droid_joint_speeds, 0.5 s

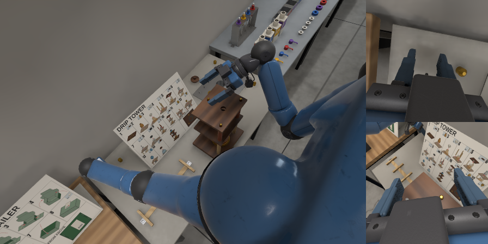R joints -6 9 137 50 -103 -31, 447 -9 392, 31 79 -53, 93 -37 0, 94. L joints 33 40 36 9 -54 -22, 637 546 53, 39 10 -91, 26 -97 1, 41. Torso joints 685. Base. Camera 80 281 988, 46 -20 -86, -58 -80 -12

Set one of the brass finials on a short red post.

[0.00, 0.00, 0.00, 0.00, 0.00, 0.00, 0.00, -0.23, -0.35, 0.70, -0.13, -0.32, 0.32, 0.57, 0.000, 0.000, 0.000, 0.000]
